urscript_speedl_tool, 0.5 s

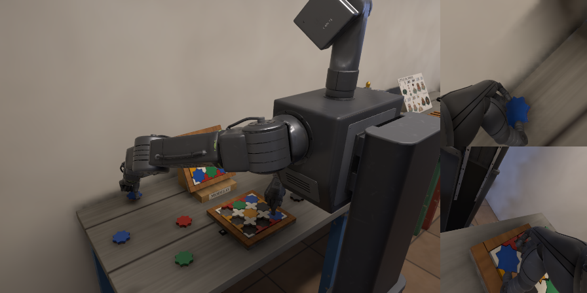R 203 654 878, -1 100 -1, -49 -1 -87, 33, tips 11 8 92, 13 70 92, 6 37 55, -8 36 48, -19 35 44. L -339 667 995, 0 100 0, 56 0 -83, 27, tips 14 -13 91, 13 -68 92, 5 -37 57, -8 -34 51, -17 -34 46. Base. Camera 695, 0 41 91, 100 0 0

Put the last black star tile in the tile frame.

speedl(in_tool([0.025, -0.178, -0.007, 0.02, 0.01, 0.58]), a=5) # right
rq_move(150) # right
set_thumb([0.000, 0.000, -0.002]) # right
set_index([0.000, 0.000, 0.000]) # right
set_middle([0.000, 0.001, 0.008]) # right
set_ring([0.000, -0.002, 0.011]) # right
set_little([0.000, -0.002, 0.004]) # right
speedl(in_tool([0.131, 0.151, -0.040, -0.01, -0.01, 0.19]), a=5) # left
rq_move(218) # left
set_thumb([0.000, 0.000, 0.000]) # left
set_index([0.000, 0.000, 0.000]) # left
set_middle([0.000, -0.002, -0.007]) # left
set_ring([0.000, -0.002, -0.006]) # left
set_little([-0.001, -0.002, -0.007]) # left
set_base([0.000, 0.000, 0.000])
